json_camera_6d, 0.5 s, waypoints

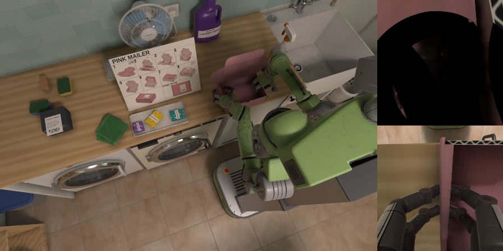R 402 -216 1263, -5 30 95, -94 31 -14, 3, tips 18 -5 143, 18 14 144, -18 13 143, -18 -5 143. L 179 -184 1241, -26 -51 82, -95 28 -13, 55, tips 18 35 147, 18 -36 147, -18 -35 147, -18 35 147. Base. Camera 2021, 2 -36 -93
{"right": {"position": [0.402, -0.216, 1.263], "rotation": [0.337, 0.902, -0.268, -0.940, 0.309, -0.145], "gripper": 0.003, "thumb": [0.018, -0.005, 0.143], "index": [0.018, 0.014, 0.144], "middle": [-0.018, 0.013, 0.143], "ring": [-0.018, -0.005, 0.143]}, "left": {"position": [0.179, -0.184, 1.241], "rotation": [0.163, 0.815, 0.556, -0.952, 0.277, -0.128], "gripper": 0.055, "thumb": [0.018, 0.035, 0.147], "index": [0.018, -0.036, 0.147], "middle": [-0.018, -0.035, 0.147], "ring": [-0.018, 0.035, 0.147]}, "base": [0.000, 0.000, 0.000]}

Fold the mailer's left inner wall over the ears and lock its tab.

{"right": {"position": [0.401, -0.217, 1.264], "rotation": [0.339, 0.902, -0.269, -0.940, 0.310, -0.145], "gripper": 0.000, "thumb": [0.019, 0.015, 0.131], "index": [0.018, -0.017, 0.126], "middle": [-0.018, -0.019, 0.124], "ring": [-0.017, 0.027, 0.120]}, "left": {"position": [0.179, -0.186, 1.238], "rotation": [0.150, 0.816, 0.559, -0.957, 0.261, -0.125], "gripper": 0.043, "thumb": [0.018, 0.029, 0.145], "index": [0.018, -0.027, 0.145], "middle": [-0.018, -0.026, 0.145], "ring": [-0.018, 0.026, 0.145]}, "base": [0.000, 0.000, 0.000]}
